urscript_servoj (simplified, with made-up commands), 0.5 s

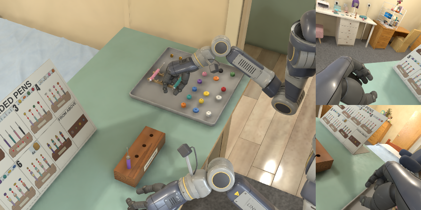R joints 85 21 -61 109 49 -70 -19, 481 -305 94, 27 20 -94, 95 12 29, 10, tips 15 29 125, 15 64 126, 6 44 74, -10 40 66, -21 39 60. L joints 56 11 -71 120 -22 -70 100, 526 191 160, 73 -37 -57, -45 -89 0, 25, tips 15 -27 124, 21 -66 125, 4 -67 125, -12 -67 122, -27 -69 109. Torso joints 627. Base. Camera 393 808 1111, 9 -71 -70, -99 -12 0
right: servoj([1.4849, 0.3694, -1.0568, 1.8986, 0.8542, -1.2253, -0.3376])
right: rq_move(229)
right: set_thumb([0.015, 0.029, 0.125])
right: set_index([0.015, 0.064, 0.126])
right: set_middle([0.006, 0.044, 0.074])
right: set_ring([-0.010, 0.040, 0.066])
right: set_little([-0.021, 0.039, 0.060])
left: servoj([0.9733, 0.1959, -1.2345, 2.1030, -0.3877, -1.2259, 1.7423])
left: rq_move(190)
left: set_thumb([0.015, -0.027, 0.124])
left: set_index([0.021, -0.066, 0.125])
left: set_middle([0.004, -0.067, 0.125])
left: set_ring([-0.012, -0.067, 0.122])
left: set_little([-0.027, -0.069, 0.109])
set_torso([0.627])
set_base([0.000, 0.000, 0.0000])

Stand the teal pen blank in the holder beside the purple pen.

right: servoj([1.5124, 0.4548, -0.9038, 1.6813, 1.0055, -1.2849, -0.2129])
right: set_middle([0.006, 0.044, 0.073])
right: set_ring([-0.010, 0.040, 0.065])
right: set_little([-0.021, 0.039, 0.059])
left: servoj([0.9733, 0.1954, -1.2347, 2.1026, -0.3885, -1.2256, 1.7423])
left: rq_move(189)
left: set_index([0.021, -0.067, 0.125])
